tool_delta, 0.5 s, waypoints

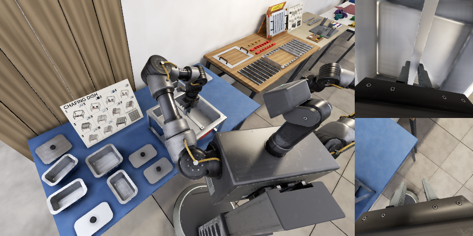R 715 684 708, 1 95 31, 100 0 -1, 42. L 114 780 668, -6 100 -5, 76 8 65, 21. Base. Camera 987, 5 78 62, 100 -7 0

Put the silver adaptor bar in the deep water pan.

R500499500500499499500 L500499509500500499487 B500500500
